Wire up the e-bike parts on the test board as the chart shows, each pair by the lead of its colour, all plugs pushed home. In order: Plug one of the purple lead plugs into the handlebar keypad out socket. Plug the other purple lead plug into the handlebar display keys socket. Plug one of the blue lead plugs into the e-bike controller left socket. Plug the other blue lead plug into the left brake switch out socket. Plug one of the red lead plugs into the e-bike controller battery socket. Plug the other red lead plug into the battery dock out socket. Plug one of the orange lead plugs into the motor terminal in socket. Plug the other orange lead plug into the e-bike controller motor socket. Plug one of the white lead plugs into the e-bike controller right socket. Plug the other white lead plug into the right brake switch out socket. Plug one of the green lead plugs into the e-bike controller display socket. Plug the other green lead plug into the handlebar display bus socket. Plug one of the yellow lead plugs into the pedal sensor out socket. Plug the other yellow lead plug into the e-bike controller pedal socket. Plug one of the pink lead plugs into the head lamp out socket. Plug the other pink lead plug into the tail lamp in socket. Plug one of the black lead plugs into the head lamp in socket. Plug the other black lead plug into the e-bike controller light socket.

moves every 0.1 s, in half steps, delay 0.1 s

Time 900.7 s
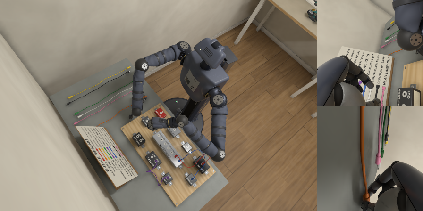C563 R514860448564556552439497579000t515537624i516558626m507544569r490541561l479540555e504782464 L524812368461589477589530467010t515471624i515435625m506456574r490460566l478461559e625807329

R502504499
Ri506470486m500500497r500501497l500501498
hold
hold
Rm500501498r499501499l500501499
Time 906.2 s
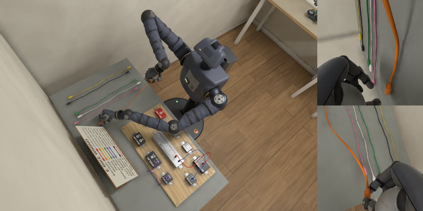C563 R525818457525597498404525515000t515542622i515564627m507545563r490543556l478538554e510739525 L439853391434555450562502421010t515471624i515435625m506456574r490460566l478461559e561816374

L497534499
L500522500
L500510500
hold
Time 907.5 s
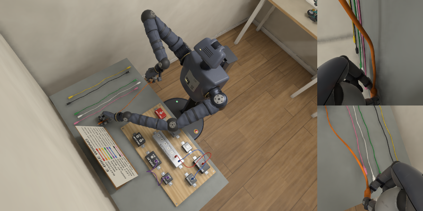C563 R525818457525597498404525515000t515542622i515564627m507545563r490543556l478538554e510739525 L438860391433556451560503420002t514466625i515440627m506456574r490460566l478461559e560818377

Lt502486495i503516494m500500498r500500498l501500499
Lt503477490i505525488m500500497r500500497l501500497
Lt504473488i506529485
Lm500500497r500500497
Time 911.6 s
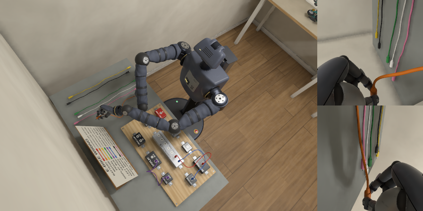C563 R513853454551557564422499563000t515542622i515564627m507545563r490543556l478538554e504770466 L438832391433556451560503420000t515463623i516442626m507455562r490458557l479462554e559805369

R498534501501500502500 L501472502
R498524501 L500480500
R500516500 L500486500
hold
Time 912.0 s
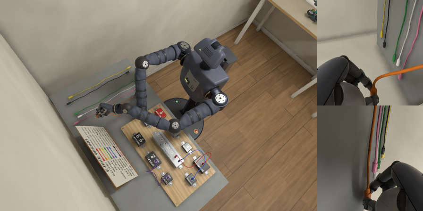C563 R512860454551556565423498563000t515542622i515564627m507545563r490543556l478538554e504777464 L438827391433556451560503420000t515463623i516442626m507455562r490458557l479462554e559801369

R500502500
hold
L500500500
Rt503517492i503482494
Rt501507497i501492498
Rt500499500i500501500
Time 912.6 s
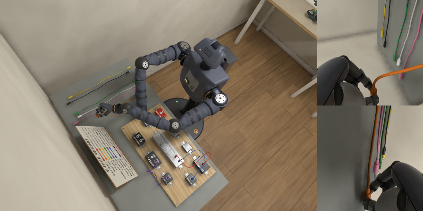C563 R512860454551556565422498563000t515542622i515564627m507545563r490543556l478538554e504777464 L438826391433556451560503420000t515463623i516442626m507455562r490458557l479462554e559801369

R500500500499500498500t500498500i500502500
Rt500497500i500503500
Rt500496500i500503499
Rt500492501m500498503r500499504l500500501
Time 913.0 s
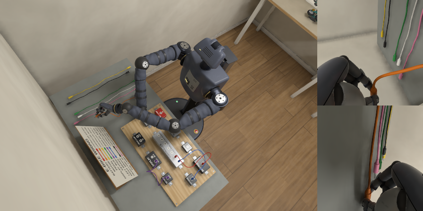C563 R512860454552556565422499563001t515539622i515567627m507545563r490543556l478538554e504777464 L438826391433556451560503420000t515463623i516442626m507455562r490458557l479462554e559801369

Rt500492502i500500499m500498505l500501503
Rt500493501i500498499m500498508r500498507l501500503
Rt500496501i500497499m499500508
Rr500500503l501500502
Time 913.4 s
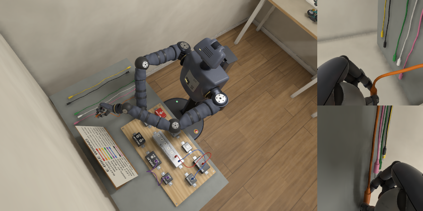C563 R512860454552556565422499563009t515531624i515567626m507542569r490541561l478538557e504777464 L438826391433556451560503420000t515463623i516442626m507455562r490458557l479462554e559801369

Ri500498500r500500502
Rt500499500r500500502
Rm500501501l500501501
Rr500500502
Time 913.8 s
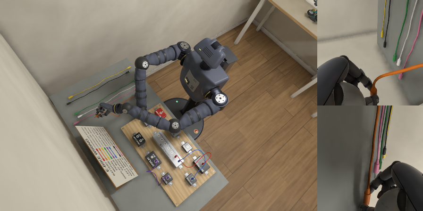C563 R512860454552556565422499563010t515530624i515565626m506543573r490541564l479538559e504777464 L438826391433556451560503420000t515463623i516442626m507455562r490458557l479462554e559801369

Rl500501501
Rr500499501
L500498500
R501498502500506500500 L503492501
R501498502500512500500 L503484503
R499498503500516500500 L505474503
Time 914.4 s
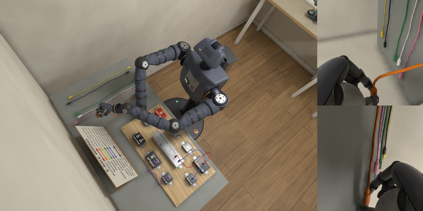C563 R512860454552556564423499563010t515529624i515565626m506544574r490540566l479539560e504777464 L438826391433556451560503420000t515463623i516442626m507455562r490458557l479462554e559801369

R497498503501520502500 L506468504
R495498504501522502500 L506466504
R495498504500522500500 L506466506
R496498506500522500500 L506466504
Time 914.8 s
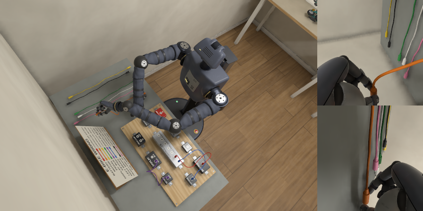C563 R512860454560556556433498574010t515529624i515565626m506544574r490540566l479539560e503778467 L439819392433556451560503420000t515463623i516442626m507455562r490458557l479462554e559798368

R497500505502522499500 L506468504
R497500505502518499500e489514518 L506470504
R497502503500516500500 L505476503
R499502503500512500500e489516523 L503482501
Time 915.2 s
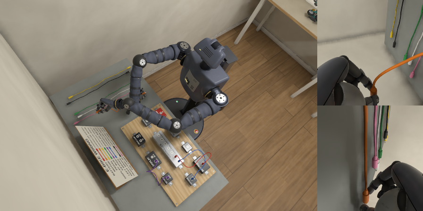C563 R512860455569556547445497584010t515529624i515565626m506544574r490540566l479539560e500780471 L441813393433556451560503420000t515463623i516442626m507455562r490458557l479462554e559795367

R500502500500508500500 L503486501
hold
R500500500
hold
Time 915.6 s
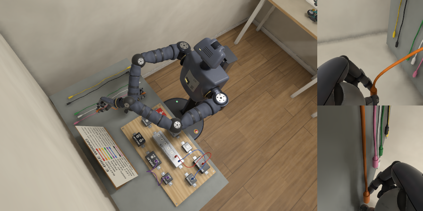C563 R511860455571556542451497587010t515529624i515565626m506544574r490540566l479539560e499783473 L441810393433556451560503420000t515463623i516442626m507455562r490458557l479462554e559793367

hold
hold
hold
hold
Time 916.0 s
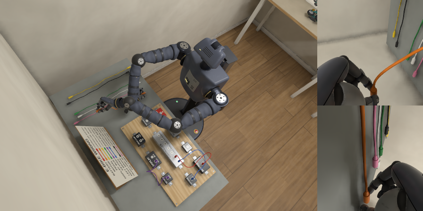C563 R511860455571556542451497587010t515529624i515565626m506544574r490540566l479539560e499783474 L441810393433556451560503420000t515463623i516442626m507455562r490458557l479462554e559794367

R499500504500504500500
R499502509502506499500
R499502509
hold
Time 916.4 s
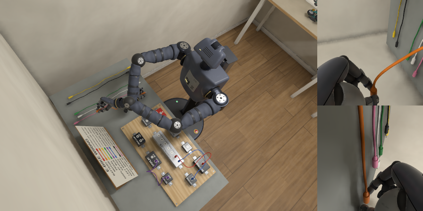C563 R511860456572556541453497588010t515529624i515565626m506544574r490540566l479539560e498783475 L441810393433556451560503420000t515463623i516442626m507455562r490458557l479462554e559794367

hold
hold
hold
hold
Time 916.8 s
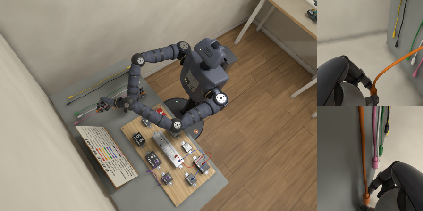C563 R511860456573555541453497588010t514529624i515565626m506544574r490540566l479539560e498783475 L441810393433556451560503420000t515463623i516442626m507455562r490458557l479462554e559794367

hold
hold
hold
R500500500t500503500i500495500
R500502500t500504500
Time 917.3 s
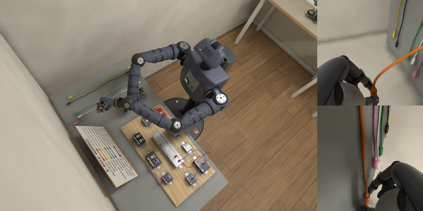C563 R511860456573555541453497588010t514529624i515565626m506544574r490540566l479539560e498783475 L441810393433556451560503420000t515463623i516442626m507455562r490458557l479462554e559794367

Ri501494500
Rt501503501i501494500
Rt501503501i501494500
Rt501504500i501493499
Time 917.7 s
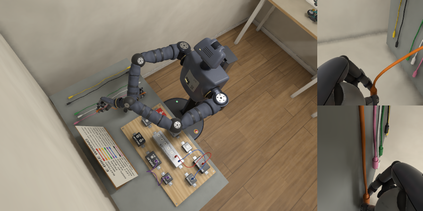C563 R511860456573555541453497588004t514533624i516560626m506544574r490540566l479539560e498783475 L441810393433556451560503420000t515463623i516442626m507455562r490458557l479462554e559794367

Rt501502499
Rt502512496i502486495m500500499r500501499l500500499
Rt503522492i504477490m500500497r500500497l501500497
R500502500t504529487i506471485
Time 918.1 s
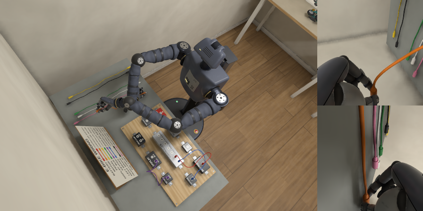C563 R511860456573555541453497588001t514534624i516557626m506544574r490540566l478539559e498783475 L441810393433556451560503420000t515463623i516442626m507455562r490458557l479462554e559794367

Rt504528488m500500497r500500497
Ri505471485m500500497r500500497l501500497
Rm500500497r500500497
Ri506471486m500500497r500500497
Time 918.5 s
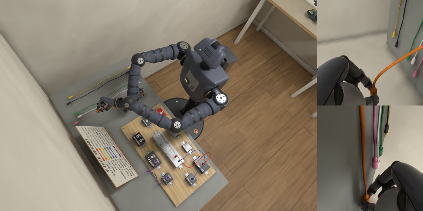C563 R511860456573555541453497588000t514536624i516557626m506544570r490540562l479539556e498783475 L441810393433556451560503420000t515463623i516442626m507455562r490458557l479462554e559794367

Rl501499499
Rm500500498
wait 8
R501480497496498501500 L510482499507496496500
R503454495494496502500 L522464495515492493500
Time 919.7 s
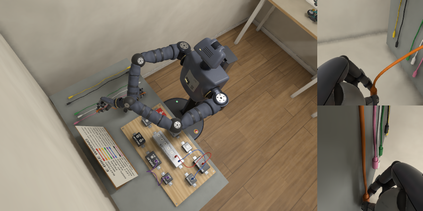C563 R511860456573555541453497588000t514536624i516557626m506544567r491540560l480538554e498783475 L441810393433556451560503420000t515463623i516442626m507455562r490458557l479462554e559794367

R506428492486490503500 L540452487520490491500e516472472
R513414487477482501500 L556456479525488487500
R515414482473478503500 L561462475525486487500
R516424478473476503500 L558472477523488488500
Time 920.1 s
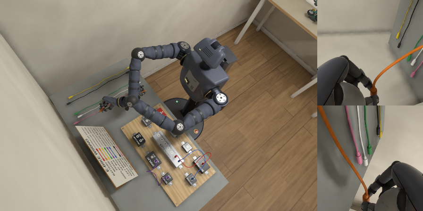C563 R512847455569561540446505584000t514536624i516557626m506544567r491540560l480538554e498771479 L449802391441567455566509426000t515463623i516442626m507455562r490458557l479462554e562789361

R518432473473476501500 L554478478521488489500
R522436472471476501500 L554482478521488489500
R523438469471476501500e525432513 L556484477521488489500
R527440466471476501500e532428508 L558484477523488488500
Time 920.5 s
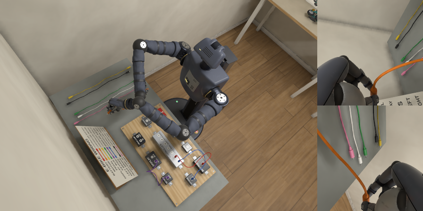C563 R515834450561569539434518573000t514536624i516557626m506544567r491540560l480538554e500758485 L460798387449577462573515433000t515463623i516442626m507455562r490458557l479462554e569788353

R530442463473478501500 L559484474523490488500
R531444460473478501500 L557486475521490489500
R532448458471476501500 L555488475521488487500
R532452458471476501500 L555488475521488487500
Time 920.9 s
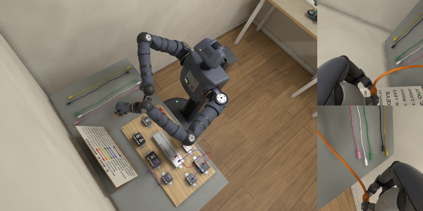C563 R522820441553578532421532552000t514536624i516557626m506544567r491540560l480538554e506746487 L474794381459587473580519443000t515463623i516442626m507455562r490458557l479462554e576788346

R534454457472476503500 L557488475521488489500e539494470
R537456454472476503500 L558490477523490488500
R539458451471476501500 L557490475523490488500
R537462452471478501500 L557492475521488489500
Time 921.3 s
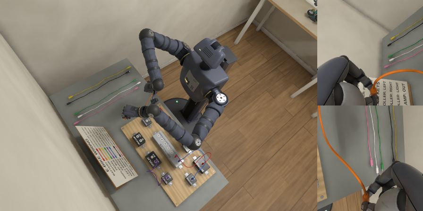C563 R529811431546585524412539529000t514536624i516557626m506544567r491540560l480538554e509741488 L487792377469594485586521453000t515463623i516442626m507455562r490458557l479462554e585788340

R537464452471478501500e513480500 L557492475521488489500
R539466451471476501500 L557492475521490489500
R540466449471476501500e503498495 L557492475521490489500
R540468449471476501500 L557494475521488489500
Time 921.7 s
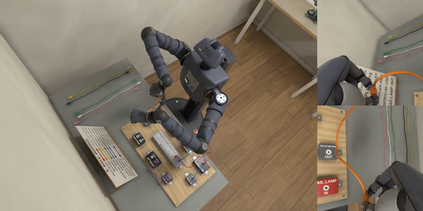C563 R536803420541590513409541505000t514536624i516557626m506544567r491540560l480538554e512737488 L499791372478597498591520464000t515463623i516442626m507455562r490458557l479462554e594789335

R538472449471478501500 L557492475521488489500
R538474449469478502500 L557494475523490488500
R540474449469476502500 L559494474523490488500
R542476448471476501500 L559494474521488489500
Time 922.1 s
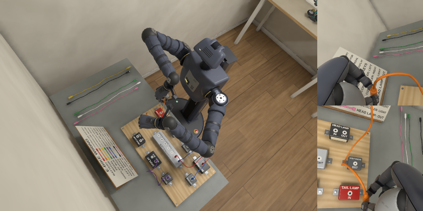C563 R545797408539592500410538480000t514536624i516557626m506544567r491540560l480538554e513737486 L512789367485598513595518475000t515463623i516442626m507455562r490458557l479462554e604791331

R542478448471476501500 L557496475521488487500
R541480446471476501500 L557496475521490487500
R539480447471476501500e508500485 L557496475521490489500
R539482447471478501500 L557496475521490489500
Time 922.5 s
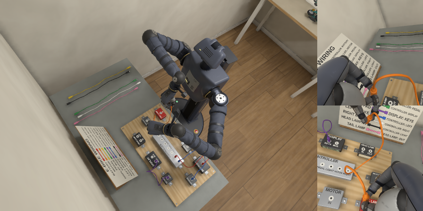C563 R552792398538592489414531459000t514536624i516557626m506544567r491540560l480538554e513737482 L523788362491596526598513485000t515463623i516442626m507455562r490458557l479462554e615792328

R537484454473480503500 L552496478520490489500
R531490460477482501500 L544496481516492492500e547496497
R520494472484488501500 L531500485513494494500
R513496483487492500500 L520500491509496495500
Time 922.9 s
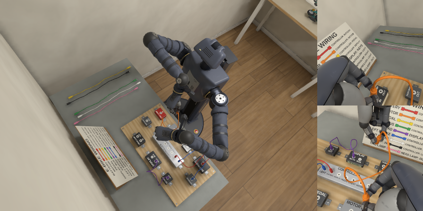C563 R561789385540589477423519439000t514536624i516557626m506544567r491540560l480538554e515738478 L536787357496591540600507494000t515463623i516442626m507455562r490458557l479462554e626792327

R506498492
R501498497
hold
hold
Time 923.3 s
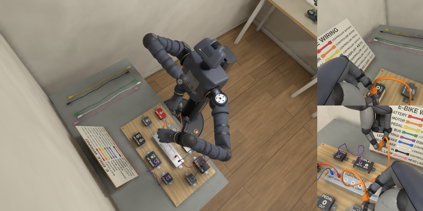C563 R563788383541588474425515435000t514536624i516557626m506544567r491540560l480538554e514739477 L539787356497590544600505496000t515463623i516442626m507455562r490458557l479462554e629792327

hold
B500500491
B500500475
R497500503 B500500458
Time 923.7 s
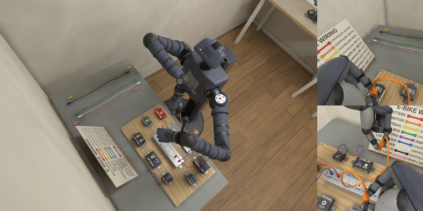C563 R562788383540588473424515437000t514536624i516557626m506544567r491540560l480538554e515739478 L537787357498590544600505495000t515463623i516442626m507455562r490458557l479462554e628792327

L496500506 B500500451
B500500455
B500500469
hold
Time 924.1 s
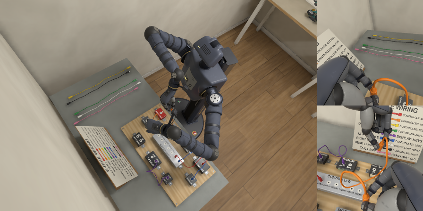C563 R551788392536587468416515447000t514536624i516557626m506544567r491540560l480538554e517739491 L522787370504590544598505481000t515463623i516442626m507455562r490458557l479462554e609792326

L506498494
hold
hold
hold
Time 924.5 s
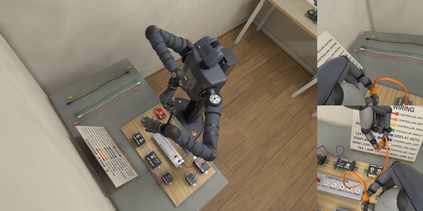C563 R551788392536588468416515448000t514536624i516557626m506544567r491540560l480538554e517739493 L522787369504590544598505481000t515463623i516442626m507455562r490458557l479462554e606792327

hold
hold
hold
hold
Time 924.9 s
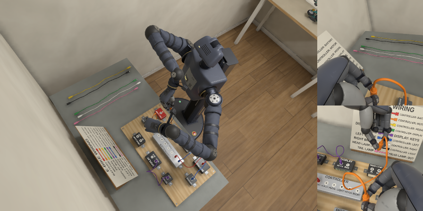C563 R550788392536588468416515448000t514536624i516557626m506544567r491540560l480538554e517739493 L522787370504590544598505481000t515463623i516442626m507455562r490458557l479462554e607792327

hold
hold
hold
hold
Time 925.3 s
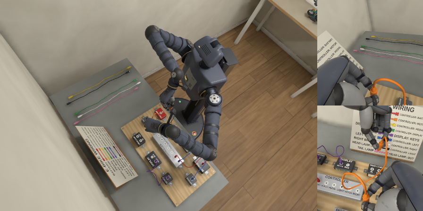C563 R550788392536588468416515448000t514536624i516557626m506544567r491540560l480538554e517739493 L522787370504590544598505481000t515463623i516442626m507455562r490458557l479462554e607792327

hold
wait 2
R511518496498498501500 L513518496502498499500
R522540491494496502500 L528538491504498499500
R532562483492492503500 L541558484508498497500
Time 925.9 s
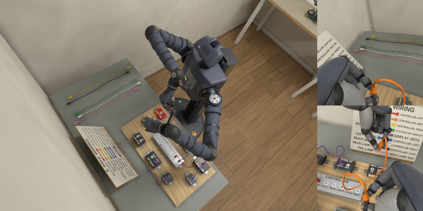C563 R551789392536587467416515448000t514536624i516557626m506544567r491540560l480538554e517739493 L523788369504590544598505481000t515463623i516442626m507455562r490458557l479462554e608793326

R537574479490490501500 L549572482509496495500
R538584481488490502500 L551582481509496495500
R535584484488492502500 L549584482509496495500
R533584485489490504500e482570453 L545584483509496495500
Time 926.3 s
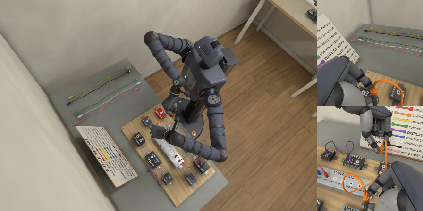C563 R558804388537586464420510441000t514536624i516557626m506544567r491540560l480538554e516745485 L533803366505587549599503484000t515463623i516442626m507455562r490458557l479462554e626795326

R530586484489490504500e468612454 L543586484507496496500
R528588484490492501500e465642459 L539588483507496496500
R525586485490494501500e475650468 L534588487508496497500
R520578489e490636476 L526580489
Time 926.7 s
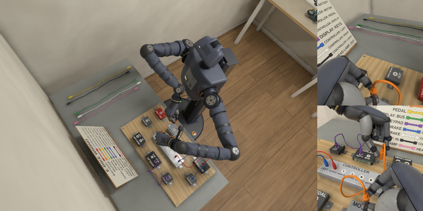C563 R564821385538584460423504436000t514536624i516557626m506544567r491540560l480538554e510766476 L541819363506584554599501486000t515463623i516442626m507455562r490458557l479462554e642789328

R514566491e498616488 L518568492e511492503
R507550496e501582496 L511550494
R504534499e502552499 L506534498
R500516500e501528502 L502518499
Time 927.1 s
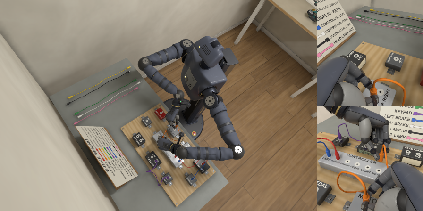C563 R568837382538583458425501434000t514536624i516557626m506544567r491540560l480538554e509791473 L546836360506582556599501488000t515463623i516442626m507455562r490458557l479462554e645787329

R500504500e502510499
hold
hold
R500510500498500501500 L503508501501500502500
